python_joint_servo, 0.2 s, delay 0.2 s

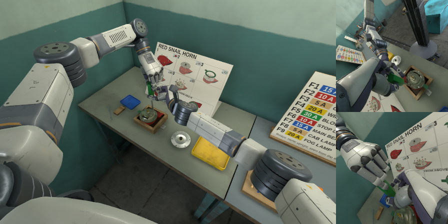R joints 59 -9 -85 56 -4 -13 144, 596 324 165, -4 95 -31, 100 4 0, 18, tips 15 23 124, 15 69 125, 7 45 64, -10 43 56, -22 41 51. L joints 87 40 -92 47 126 -100 -111, 597 328 207, 0 0 -100, 50 87 0, 14, tips 15 -26 124, 16 -67 126, 6 -43 74, -10 -40 66, -22 -40 59. Torso joints 779. Base. Head 24 48. Camera 122 32 649, 61 27 -74, 41 -91 0
right.servo_j([1.030, -0.162, -1.475, 0.974, -0.067, -0.231, 2.514])
right.gripper.move(0.018)
right.move_thumb(0.015, 0.023, 0.124)
right.move_index(0.015, 0.069, 0.125)
right.move_middle(0.007, 0.045, 0.064)
right.move_ring(-0.010, 0.043, 0.056)
right.move_little(-0.022, 0.041, 0.051)
left.servo_j([1.523, 0.700, -1.610, 0.817, 2.191, -1.745, -1.942])
left.gripper.move(0.014)
left.move_thumb(0.015, -0.026, 0.124)
left.move_index(0.016, -0.067, 0.126)
left.move_middle(0.006, -0.043, 0.074)
left.move_ring(-0.010, -0.040, 0.066)
left.move_little(-0.022, -0.040, 0.059)
torso.move(0.779)
base.move(0.000, 0.000, 0.000)
head.move(0.420, 0.838)

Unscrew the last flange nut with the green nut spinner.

right.gripper.move(0.023)
right.move_thumb(0.015, 0.020, 0.124)
right.move_index(0.015, 0.073, 0.125)
right.move_middle(0.007, 0.044, 0.073)
right.move_ring(-0.010, 0.041, 0.064)
right.move_little(-0.021, 0.040, 0.057)
left.gripper.move(0.000)
left.move_thumb(0.016, -0.034, 0.123)
left.move_index(0.016, -0.057, 0.123)
left.move_middle(0.006, -0.043, 0.072)
left.move_ring(-0.010, -0.040, 0.064)
left.move_little(-0.021, -0.040, 0.058)
head.move(0.418, 0.837)
